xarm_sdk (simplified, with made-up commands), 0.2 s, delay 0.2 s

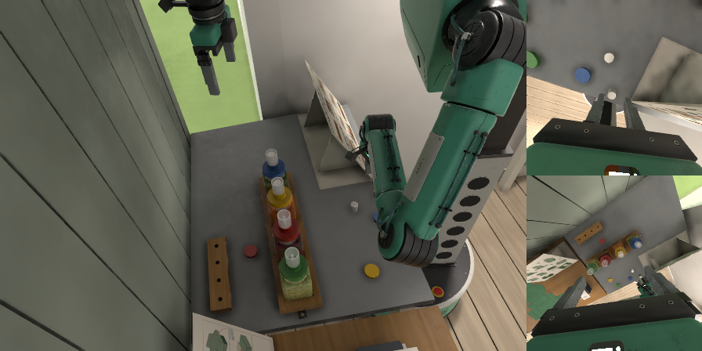R 593 187 613, 0 0 -100, -20 -98 0, 110. L 221 90 117, 0 1 -100, 33 -95 -1, 36. Base. Camera 430 874 1062, 11 -65 -75, -99 -2 -13
right.set_servo_cartesian([593.3, 186.8, 613.0, -180.0, -0.2, -11.7])
right.set_gripper_position(850)
left.set_servo_cartesian([221.4, 89.7, 116.5, -179.7, -0.3, 19.0])
left.set_gripper_position(277)
base.move(0.0, 0.0, 0.0)

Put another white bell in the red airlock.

right.set_servo_cartesian([593.4, 187.2, 612.9, -180.0, -0.3, -11.6])
left.set_servo_cartesian([194.5, 82.4, 82.1, -179.7, -0.2, 19.0])
